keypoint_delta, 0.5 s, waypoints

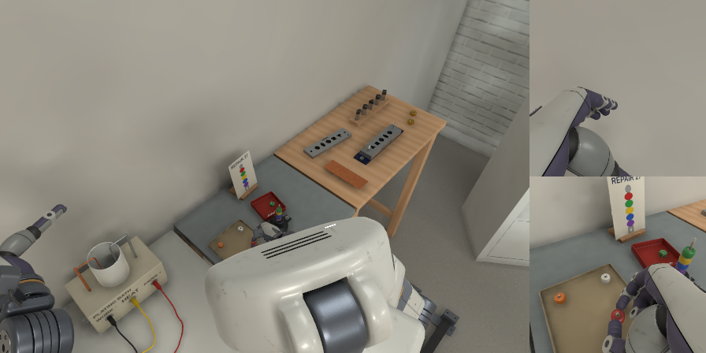R -38 1044 689, -56 83 3, 5 0 100, 5, tips 18 32 107, 18 60 108, 7 44 68, -10 41 60, -22 40 55. L -387 478 387, 3 3 100, 99 16 -3, 96, tips 15 12 123, 21 -106 124, 4 -106 125, -13 -107 122, -28 -104 102. Base. Camera 1098, 0 73 69, 100 0 0

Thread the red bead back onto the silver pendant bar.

R562430570500500505499500496t499502498i500496498m500500500r500500501l500500500 L500500500 B500500500
